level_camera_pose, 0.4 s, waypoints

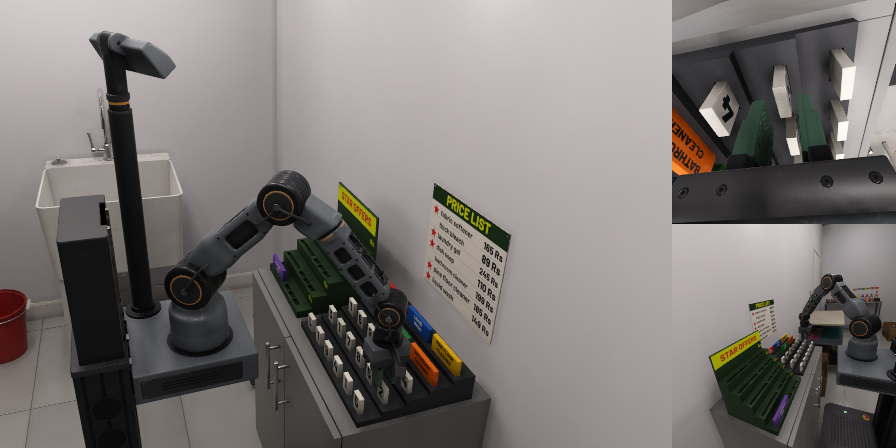R 149 882 1066, -1 100 0, -93 -1 -36, 25. Base. Camera 978, 2 42 91, 100 -4 0
R537720516499600500407499464025 B500500500

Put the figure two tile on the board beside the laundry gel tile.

R537727516
